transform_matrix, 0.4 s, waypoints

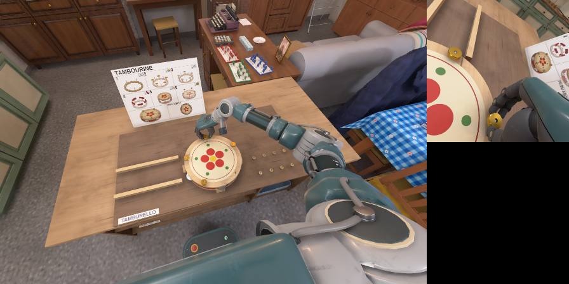R 557 -102 79, -1 -1 -100, 38 93 -1, 17, tips 14 31 124, 24 62 125, 6 63 125, -10 41 58, -21 40 52. Base. Camera 122 -23 722, 52 -14 -84, -27 -96 0
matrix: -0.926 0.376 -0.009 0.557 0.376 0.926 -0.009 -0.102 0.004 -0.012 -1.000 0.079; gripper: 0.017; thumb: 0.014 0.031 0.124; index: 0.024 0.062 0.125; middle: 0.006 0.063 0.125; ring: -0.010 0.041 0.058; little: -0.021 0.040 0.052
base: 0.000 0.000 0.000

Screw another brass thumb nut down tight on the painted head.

matrix: -0.441 0.897 -0.009 0.557 0.897 0.441 -0.005 -0.103 -0.001 -0.010 -1.000 0.080; gripper: 0.002; thumb: 0.017 0.042 0.121; index: 0.023 0.055 0.123; middle: 0.006 0.057 0.123; ring: -0.010 0.042 0.056; little: -0.022 0.041 0.051
